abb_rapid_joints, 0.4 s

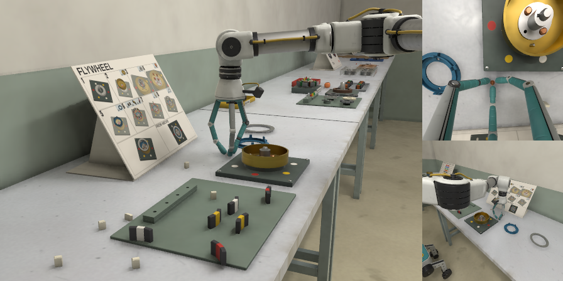R joints 96 62 -93 84 89 -85 -37, 638 -486 9, 1 0 -100, 50 87 0, 15, tips 0 -14 199, 13 7 200, -11 7 200. Torso joints 256. Base. Camera 207 598 356, 39 -88 -26, -91 -41 0
MoveAbsJ [95.9,61.7,-93.4,84.4,89.2,-85.2,-37.5], vmax, fine, tool0;
g_MoveTo 14.7;
Set_thumb [0.0,-13.8,199.4];
Set_index [12.6,7.0,199.5];
Set_middle [-11.1,6.8,199.8];
Set_torso [256.2];
Set_base [0.0,0.0,0.0];

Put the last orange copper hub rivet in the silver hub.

g_MoveTo 0.0;
Set_thumb [0.0,-5.6,199.4];
Set_index [5.4,2.9,199.5];
Set_middle [-3.0,2.0,199.8];
Set_base [0.0,-0.1,0.0];
